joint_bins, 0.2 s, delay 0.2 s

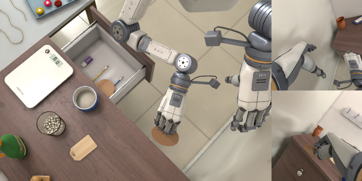R joints 15 27 -41 118 -31 -80 65, 493 -165 309, 49 -19 -85, 79 -31 52, 0, tips 16 39 123, 22 54 125, 4 53 124, -12 50 121, -28 50 109. L joints 109 10 -78 87 -108 97 -106, 473 -44 561, 0 0 -100, -100 0 0, 96, tips 15 12 123, 21 -106 124, 4 -106 125, -13 -107 122, -28 -104 102. Torso joints 629. Camera 610 -287 1155, -29 2 -96, 5 100 0

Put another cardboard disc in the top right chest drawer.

137 130 144 136 170 107 107 0 128 128 128 128 128 128 128 128 128 128 128 128 128 128 128 128 128 128 128 128 128 128 255 128 128 128 128 128 128 128 128 128 128 128 128 128 128 128 128
